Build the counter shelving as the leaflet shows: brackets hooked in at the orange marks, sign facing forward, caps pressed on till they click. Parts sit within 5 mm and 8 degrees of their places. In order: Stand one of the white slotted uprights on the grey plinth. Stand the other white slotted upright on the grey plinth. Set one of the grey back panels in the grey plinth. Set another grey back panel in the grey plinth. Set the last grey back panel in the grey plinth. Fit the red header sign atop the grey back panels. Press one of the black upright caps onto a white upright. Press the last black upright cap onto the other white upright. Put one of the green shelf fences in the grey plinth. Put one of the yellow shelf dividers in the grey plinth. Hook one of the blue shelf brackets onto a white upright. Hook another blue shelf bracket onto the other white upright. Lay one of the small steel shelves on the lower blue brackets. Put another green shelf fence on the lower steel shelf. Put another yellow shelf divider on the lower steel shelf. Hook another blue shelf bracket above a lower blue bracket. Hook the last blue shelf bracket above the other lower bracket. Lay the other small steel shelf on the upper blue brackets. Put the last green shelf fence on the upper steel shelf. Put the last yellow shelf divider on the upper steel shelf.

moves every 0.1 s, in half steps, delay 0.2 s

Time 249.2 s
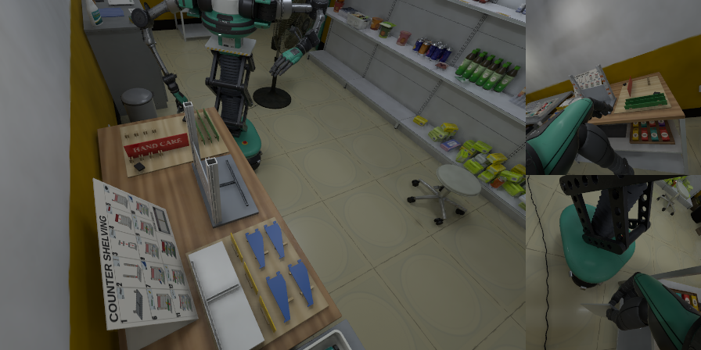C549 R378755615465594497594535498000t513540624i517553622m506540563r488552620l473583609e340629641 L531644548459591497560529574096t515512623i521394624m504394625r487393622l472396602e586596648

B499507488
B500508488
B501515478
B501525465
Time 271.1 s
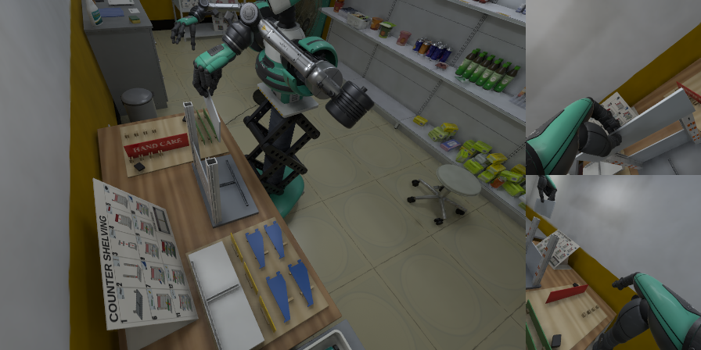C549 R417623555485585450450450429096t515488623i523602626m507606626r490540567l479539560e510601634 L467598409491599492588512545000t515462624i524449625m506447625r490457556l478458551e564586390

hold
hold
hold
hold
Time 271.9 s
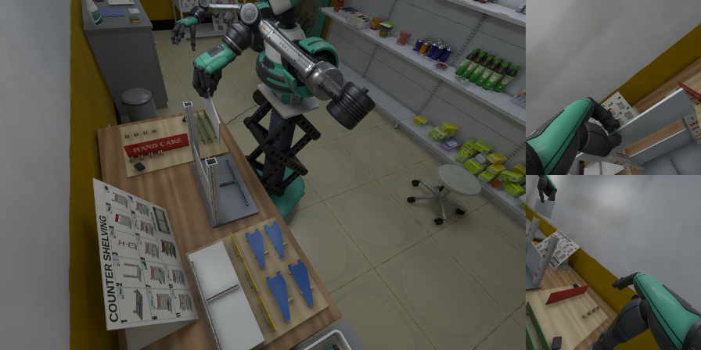C549 R418623554485585450450450430096t515488623i523602626m507606626r490540567l479539560e510601631 L468597408491599492588512545000t515462624i524449625m506447625r490457556l478458551e564586388

L482506489497498499500
L462514481495496497500
L446524476494494494500
L441532475492494494500
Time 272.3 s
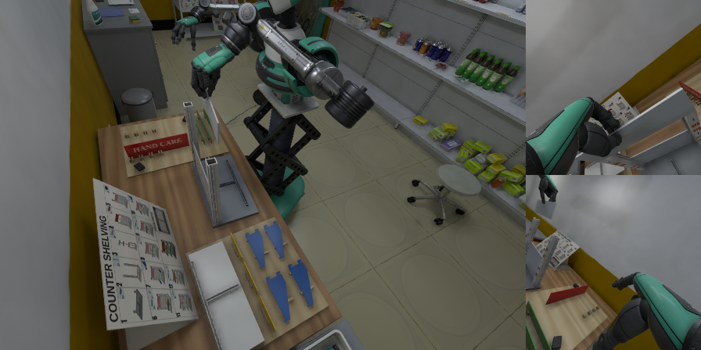C549 R418623555485585450450450430096t515488623i523602626m507606626r490540567l479539560e510601631 L465598408491599490588512546000t515462624i524449625m506447625r490457556l478458551e563585388

L458536482494494496500
L483536493
L499522498
hold
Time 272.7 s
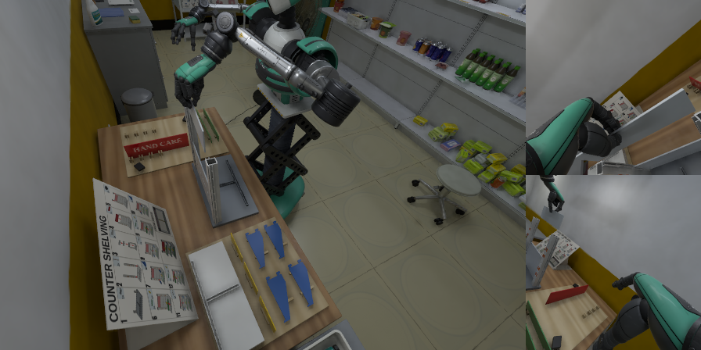C549 R417623555486585450450450430096t515488623i523602626m507606626r490540567l479539560e510601631 L456605404496599486587510549000t515462624i524449625m506447625r490457556l478458551e554585387

Lt504482493i497509496
hold
hold
hold
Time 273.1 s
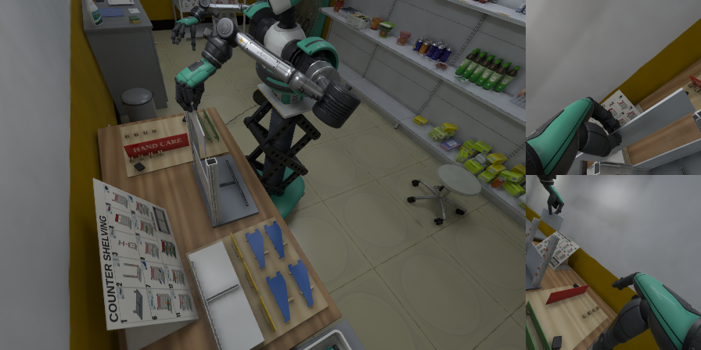C549 R418623555485585450450450430096t515488623i523602626m507606626r490540567l479539560e510601631 L456607403496599486587511549000t515462624i524449625m506447625r490457556l478458551e554586387

L503502501499502498500
L503504503499504496500
L503504503
hold
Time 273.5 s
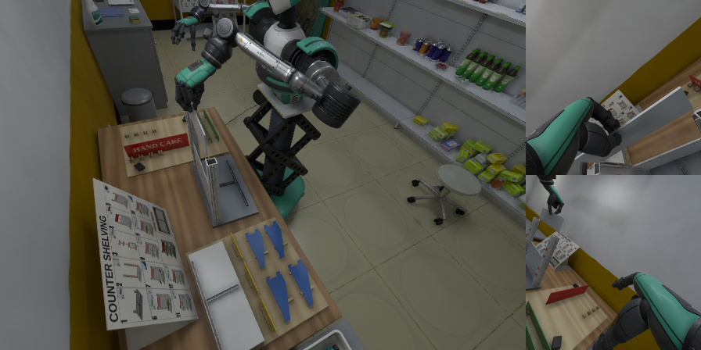C549 R418623555485585450450450430096t515488623i523602626m507606626r490540567l479539560e510601631 L456607404496599486587510548000t515462624i524449625m506447625r490457556l478458551e554586387

hold
hold
L500506500
L500512500
L502514499
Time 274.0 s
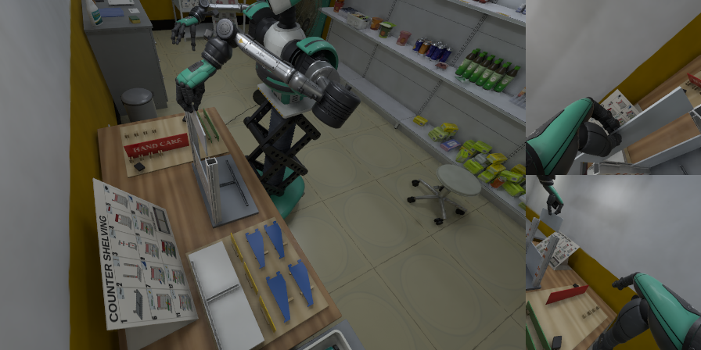C549 R418623555485585450450450430096t515488623i523602626m507606626r490540567l479539560e510601631 L456607404497599486588510547000t515462624i524449625m506447625r490457556l478458551e554586387

L503510497
L503508495500502500500
L503506495
L502506499497500499500
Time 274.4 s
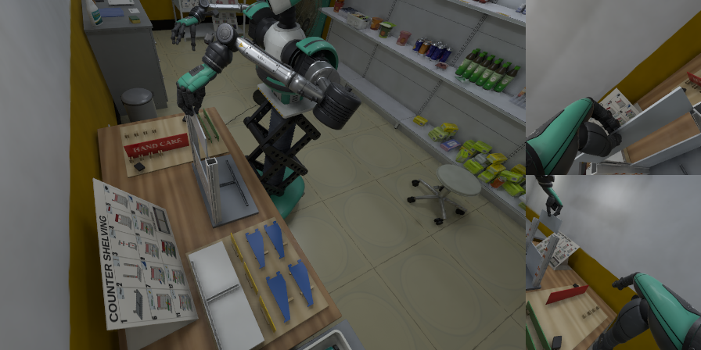C549 R417623555485585450450450430096t515488623i523602626m507606626r490540567l479539560e510601631 L457610403497599486588510547000t515462624i524449625m506447625r490457556l478458551e555587387

L501508504495500497500
L498510507495500497500
L497512505
L499508503497500499500
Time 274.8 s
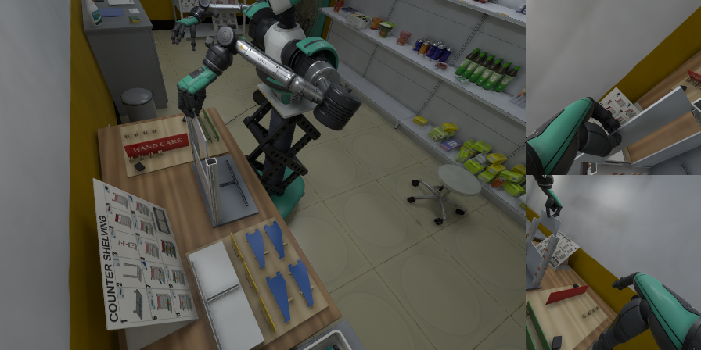C549 R418623555485585450450450430096t515488623i523602626m507606626r490540567l479539560e510601631 L457612403498599483588510546000t515462624i524449625m506447625r490457556l478458551e555587387

hold
hold
L500520500
L499542503
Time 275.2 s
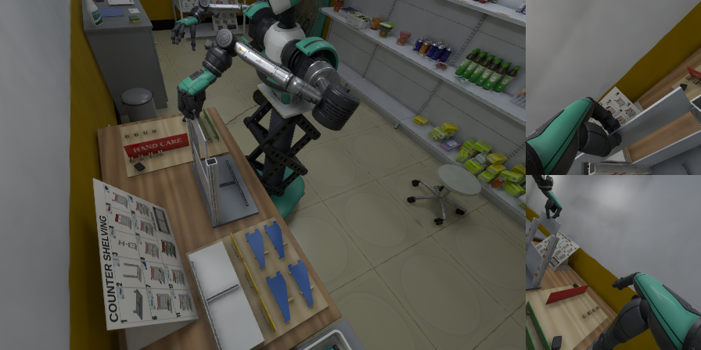C549 R418623555485585450450450430096t515488623i523602626m507606626r490540567l479539560e510601631 L457614404499598482588510546000t515462624i524449625m506447625r490457556l478458551e554587387

L500566500e509512501
L500580500
L500588500
L501590502
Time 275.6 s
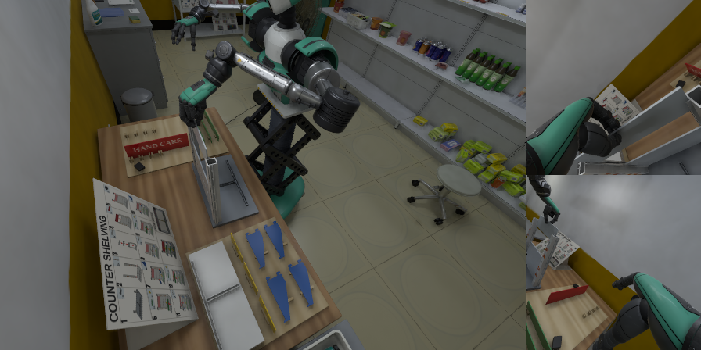C549 R417623555486585450450450430096t515488623i523602626m507606626r490540567l479539560e510601631 L457623404499598482588510546000t515462624i524449625m506447625r490457556l478458551e555589386

L502586499
L502580499
L500564500
L500544500
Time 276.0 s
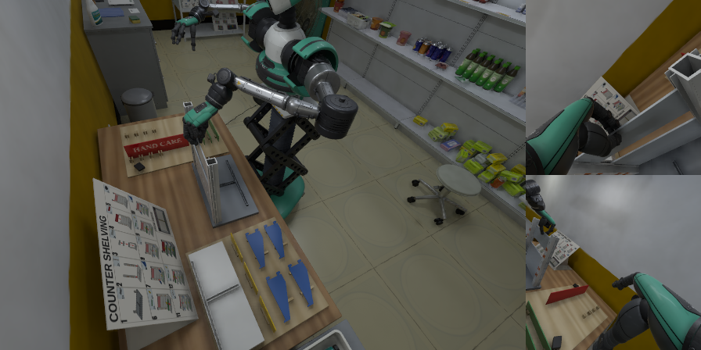C549 R417623555485585450450450430096t515488623i523602626m507606626r490540567l479539560e510601631 L457641404499598482588510546000t515462624i524449625m506447625r490457556l478458551e556594386

L500528500
L500520500
L500512500
hold
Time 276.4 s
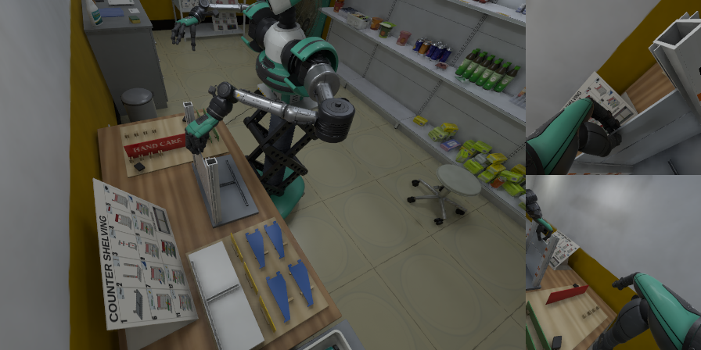C549 R417623555485585450450450430096t515488623i523602626m507606626r490540567l479539560e510601631 L457650404499598482588510546000t515462624i524449625m506447625r490457556l478458551e556597386

hold
Lt502491497i499505498m500504498
Lt500501500i500501500m500501500
Li500499500m500499500
Lt500501500i500498500m500498500
Lt500501500i500497500m500497500
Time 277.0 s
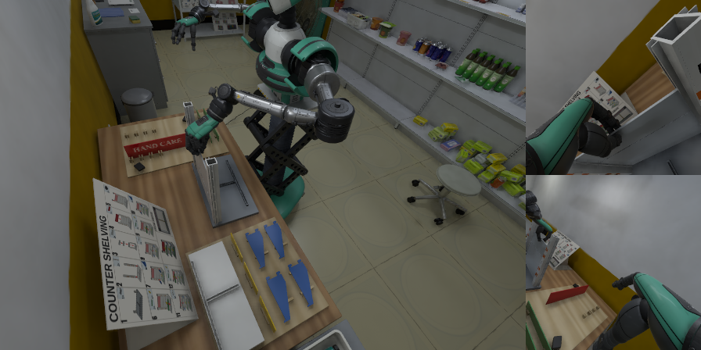C549 R418623555485585450450450430096t515488623i523602626m507606626r490540567l479539560e510601631 L457651404498598482588510546001t515464624i524448626m506447625r490457556l478458551e556598386

Lt500502500i500497500m500497500
Lt500508500i500488500m500491500r500501502l500501503
Lt501509500i500488500m500490500r500502506
Lt501506500r500501505l501502506
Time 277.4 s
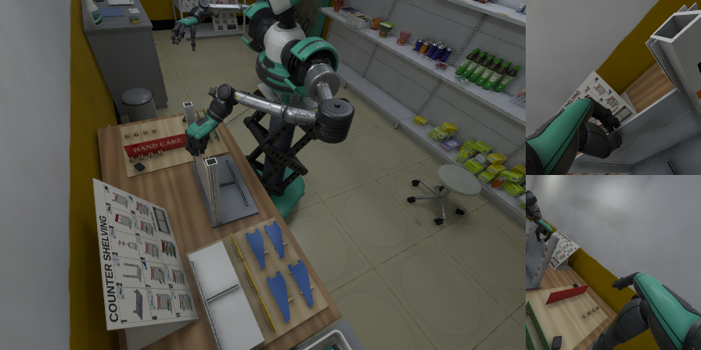C549 R418623555485585450450450430096t515488623i523602626m507606626r490540567l479539560e510601631 L457652404499598482588510546007t514465624i524445626m506443625r490457556l478458551e556598386

Ll501501503
Lr500500502l500500503
Lr500500502l500500502
Lr500500502
Lr500500502
